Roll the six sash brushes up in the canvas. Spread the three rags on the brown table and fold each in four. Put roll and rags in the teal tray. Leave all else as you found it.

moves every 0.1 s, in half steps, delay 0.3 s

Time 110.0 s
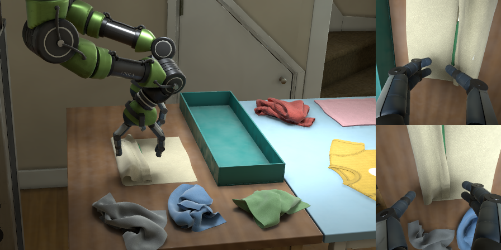C524 R469682615497599512598501519091t500445645i512553647m488553646e422592568 L477682658518597483403515481026t500522645i512479646m488479646e405592678

R492504514512500500500 L553514472483504482500
R489506513512500500500 L552518471483506482500
R489506513513500499500 L551520469483506482500
R489508513513500499500 L547526469484506484500
R489512513512500500500 L543534471485506486500
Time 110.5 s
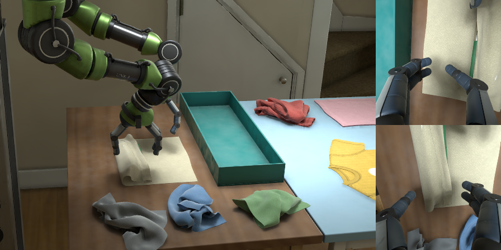C524 R467683618497598521598499519091t500445645i512553647m488553646e421591567 L489685652530590470405526481026t500522645i512479646m488479646e413591678

R490518515512500500500 L538540474488504486500
R492522514512500500500 L527538483491502492500
R492526511509500500500 L515532489494502494500
R493528508507500501500 L505520497
R494528506
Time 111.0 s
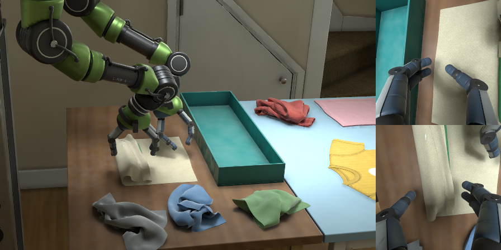C524 R465686621497595530598497519091t500445645i512553647m488554646e421591567 L500692645539582458408534482026t500522645i512479646m488479646e426589677

R496530505503500501500
R497528504
R498524501502500499500
R498518501
R498512501
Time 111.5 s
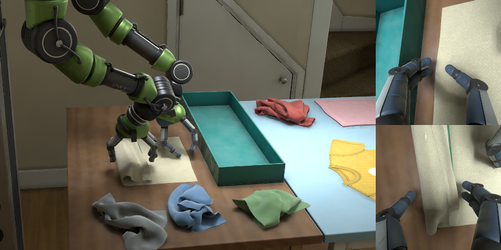C524 R464693623496594534598497519091t500445645i512553647m488554646e424592569 L501696644540581457408536482026t500522645i512479646m488479646e429588676

Lt500500501
hold
Lt500501501
R499498498
Rt500505500i500496500m500495500
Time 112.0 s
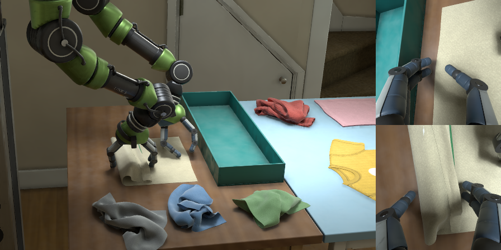C524 R464696624497594534598496519091t500445645i512553647m488554646e425592570 L501695644540581457408535482025t500521646i512479646m488479646e429588676

R496498497t500513500i500488500m500487500
R493500499t500513500i500488500
R490500499t500512500i500488500m500488500 Lt500502500
Rt500512500i500488500m500488500
R492498498t500507500i500493500m500499500
R490500499t500504500i500499500m500496500
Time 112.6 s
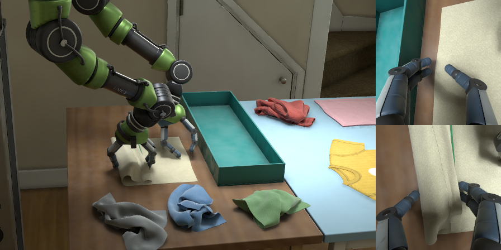C524 R464696623497594534598496519069t500457645i512543647m488542646e425592569 L501695644540581457408535482025t500521646i512479646m488479646e429588676

R490502499t500506499i500497499m500493499
R490502499 L497500499
R489502497
R486502496i500496500
R489500497t500505500i500496500m500494500 Lt500502501
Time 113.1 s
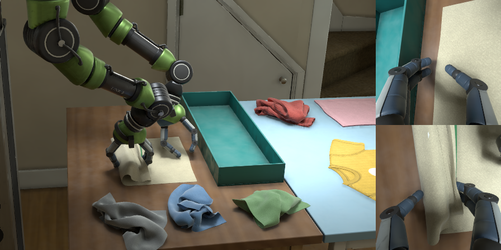C524 R462696623497594534598496519061t500462645i512538647m488542646e424592568 L501695644540581457408535482026t500522645i512479646m488479646e429588676

R490500499i500496500
R490500499t500504500i500496500m500495500
R492500498t500504500i500496500m500494500 Lt500503501
R492500498
R492500498i500496500
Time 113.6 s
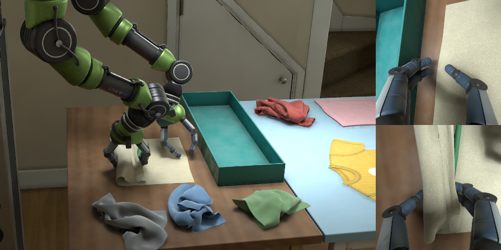C524 R460696623497594534598496519049t500468645i512534646m488535646e422592567 L501695644540581457408535482025t500521645i512479646m488479646e429588676

R489502497t500504499i500495499
R489502497t500505499m500494499
hold
Ri500496500
Rm500495500
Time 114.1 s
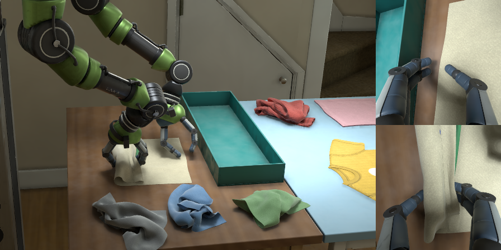C524 R459696622497594535598496519047t500469645i512532646m488533646e421591566 L501695644540581457408535482026t500522646i512479646m488479646e429588676

Rm500495500 Lt500504500
Ri500496500
Rt500503500i500496500m500495500
Rt500503500i500496500m500496500 Lt500503501
Rt500503500m500496500
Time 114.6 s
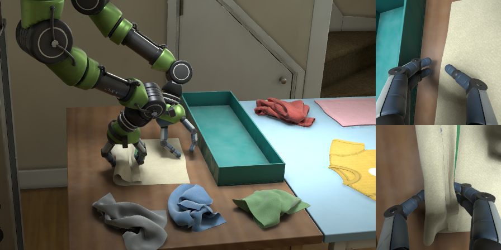C524 R458696622497594535598496519042t500472645i512530646m488531646e420591566 L501695644540581457408535482026t500522645i512479646m488479646e429588676

Rt500502500
Rm500498500
hold
hold
Rt500500501
